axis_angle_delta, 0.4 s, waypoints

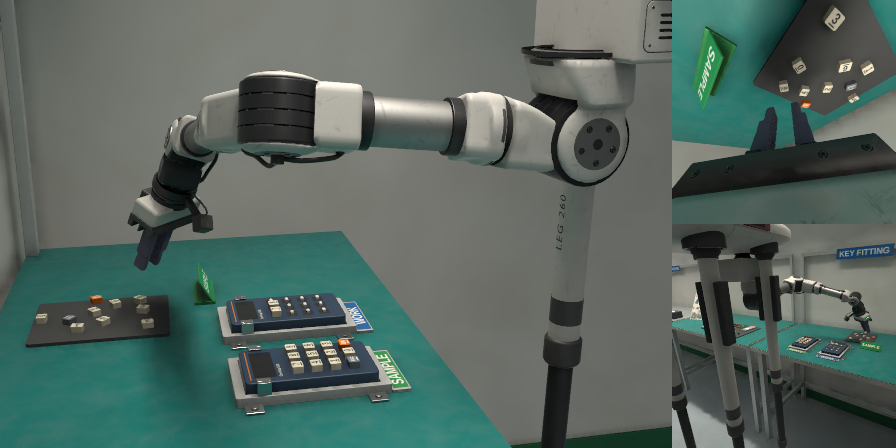R 708 -466 85, 29 -34 -89, 75 66 0, 21. Base. Camera 844 863 508, -32 -91 -27, -94 33 0

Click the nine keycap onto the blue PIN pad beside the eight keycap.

position: 1.7 -1.4 -3.4; rotation: 0.00 0.00 -1.00 4.9
base: 0.1 0.0 0.0
